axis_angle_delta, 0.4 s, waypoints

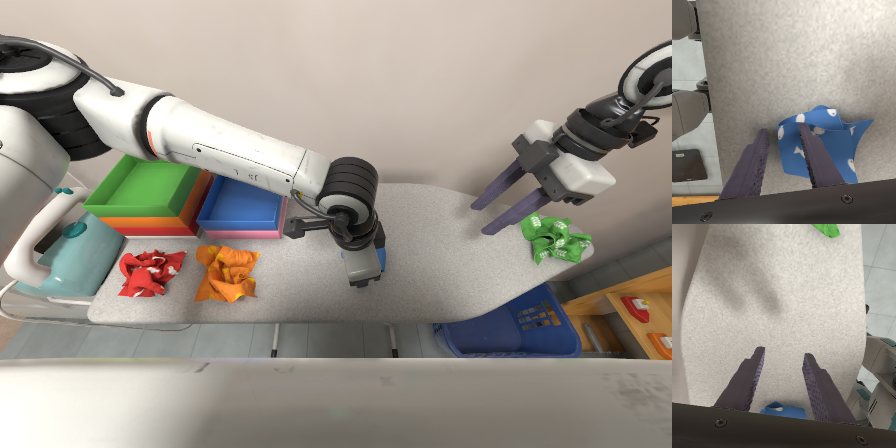R 409 -295 989, 1 21 -98, -100 0 -1, 50. L 332 -49 899, 5 -13 -99, 98 18 3, 40. Base. Head 0 55. Camera 142 0 1343, 57 0 -82, 0 -100 0

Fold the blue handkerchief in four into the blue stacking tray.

right position: 0.0 0.0 0.0
left position: 0.0 0.0 -0.2; rotation: -0.52 -0.03 -0.85 0.1
base: 0.0 0.0 0.0
head: -0.1 -0.1
